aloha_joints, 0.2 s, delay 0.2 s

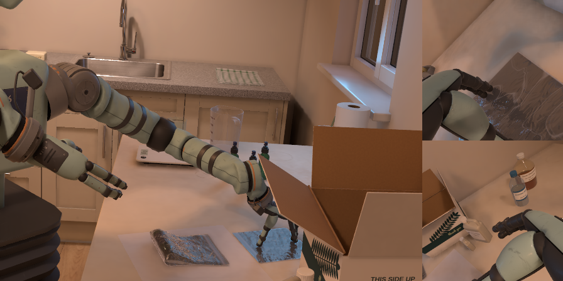R joints 71 59 -41 104 -102 65 -113, 495 -50 374, -25 86 -44, 94 9 -34, 81, tips 13 -10 103, 18 89 104, 3 90 105. L joints 3 61 -4 89 49 -86 99, 401 602 12, 1 2 -100, -43 -90 -2, 81, tips 13 10 103, 18 -89 104, 3 -89 105. Torso joints 314. Camera 1213 -625 717, -62 72 -30, 74 67 8
[0.053, 1.057, -0.063, 1.558, 0.859, -1.508, 1.726, 1.00, 0.013, 0.010, 0.103, 0.018, -0.089, 0.104, 0.003, -0.089, 0.105, 1.241, 1.024, -0.723, 1.822, -1.779, 1.133, -1.974, 1.00, 0.013, -0.010, 0.103, 0.018, 0.089, 0.104, 0.003, 0.090, 0.105, 0.314]

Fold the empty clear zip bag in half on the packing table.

[0.055, 1.050, -0.070, 1.543, 0.846, -1.491, 1.720, 1.00, 0.013, 0.010, 0.103, 0.018, -0.089, 0.104, 0.003, -0.089, 0.105, 1.243, 1.021, -0.725, 1.819, -1.780, 1.134, -1.974, 1.00, 0.013, -0.010, 0.103, 0.018, 0.089, 0.104, 0.003, 0.090, 0.105, 0.314]
